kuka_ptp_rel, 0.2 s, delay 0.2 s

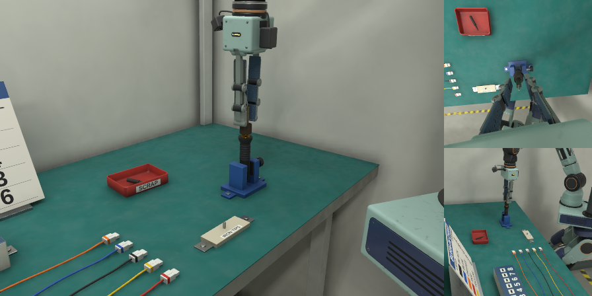R joints 27 29 73 108 -32 66 -161, 405 218 168, 1 0 -100, 63 -78 1, 33. Torso joints 278. Camera -280 518 361, 88 -32 -34, -34 -94 1

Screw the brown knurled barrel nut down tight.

PTP_REL {A1 -0.86, A2 0.68, A3 -0.94, A4 0.75, A5 -0.88, A6 -1.16, A7 0.78}
